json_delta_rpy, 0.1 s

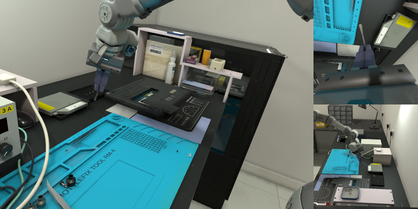R 728 -87 117, 27 -13 -95, 86 47 18, 5. Camera 356 418 349, 31 -86 -40, -91 -39 16

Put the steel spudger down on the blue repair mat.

{"arm": {"position": {"x": 0.9, "y": 16.0, "z": -7.4}, "rotation": {"roll": 1.7, "pitch": 1.3, "yaw": -3.4}, "grip": 0.00}}
